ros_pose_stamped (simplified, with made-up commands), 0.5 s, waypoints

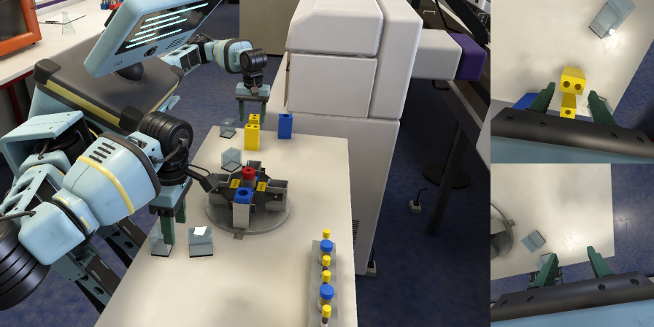R 329 -319 196, 0 1 -100, -1 -100 -1, 55. L 366 384 120, 0 0 -100, -100 0 0, 63. Base. Camera 575 -911 727, -15 84 -52, 98 18 1
right_pose: {position: {x: 0.3288, y: -0.3187, z: 0.1964}, orientation: {x: -1.000, y: 0.005, z: 0.002, w: 0.003}}
right_gripper: {position: 0.0554}
left_pose: {position: {x: 0.3661, y: 0.3836, z: 0.1204}, orientation: {x: -0.707, y: 0.708, z: -0.002, w: 0.001}}
left_gripper: {position: 0.0630}
base: {forward: 0.0000, left: 0.0000, turn_left: 0.000}

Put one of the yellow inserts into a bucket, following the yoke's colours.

left_pose: {position: {x: 0.3676, y: 0.3811, z: 0.0891}, orientation: {x: -0.704, y: 0.711, z: -0.001, w: 0.001}}
base: {forward: -0.0002, left: 0.0001, turn_left: 0.000}
